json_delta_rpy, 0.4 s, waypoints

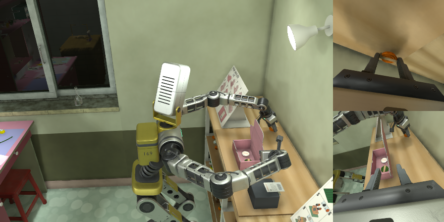R 508 -186 176, 4 88 -47, 100 -5 0, 44. L 699 205 49, 44 12 -89, -26 97 0, 50. Base. Camera -17 -1353 1121, 4 86 -50, 100 -7 -4

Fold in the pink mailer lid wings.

{"right": {"position": {"x": 0.1, "y": 0.6, "z": 0.4}, "rotation": {"roll": 0.1, "pitch": -0.1, "yaw": 0.2}}, "left": {"position": {"x": 0.0, "y": 0.0, "z": 6.0}, "rotation": {"roll": -0.1, "pitch": 0.0, "yaw": -0.5}, "grip": 0.42}, "base": {"forward": 0.1, "left": 0.0, "turn_left": 0.0}}
